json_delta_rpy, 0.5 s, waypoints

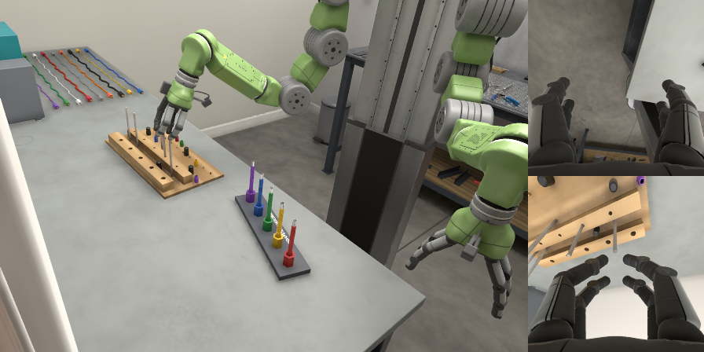R 467 -428 166, 37 -20 -91, 47 88 0, 20, tips 19 -18 146, 18 18 146, -18 18 147, -18 -17 147. L 452 376 177, 0 0 -100, 0 -100 0, 126, tips 18 74 147, 18 -74 147, -18 -74 147, -18 74 147. Base. Camera 1054 394 670, -67 -51 -54, -65 76 8

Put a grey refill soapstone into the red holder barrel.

{"right": {"position": {"x": -0.1, "y": -1.1, "z": -15.7}, "thumb": {"thumb_x": 0.0, "thumb_y": -0.8, "thumb_z": -0.2}, "index": {"index_x": 0.0, "index_y": -0.1, "index_z": 0.0}, "middle": {"middle_x": 0.0, "middle_y": 0.4, "middle_z": 0.1}, "ring": {"ring_x": 0.0, "ring_y": -0.6, "ring_z": 0.1}}, "left": {"position": {"x": 0.1, "y": -0.1, "z": 0.0}}, "base": {"forward": -0.2, "left": -0.1, "turn_left": 0.0}}
